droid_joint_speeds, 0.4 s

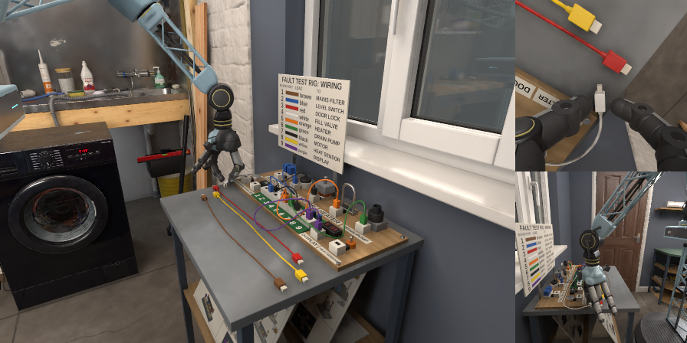R joints -48 66 -36 96 -122 -38 37, 692 261 34, 0 0 -100, -55 84 0, 19, tips 0 -22 176, 30 123 159, 0 20 178, -30 119 162. Torso joints 649. Base. Camera 354 -707 447, 40 84 -36, 90 -44 -2

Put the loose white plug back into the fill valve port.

[0.01, 0.04, 0.02, -0.02, 0.02, 0.02, -0.01, 0.90, 0.000, 0.009, -0.001, 0.000, 0.000, 0.000, 0.000, -0.009, 0.001, 0.000, 0.000, 0.000, 0.000, 0.000, 0.000, 0.000]
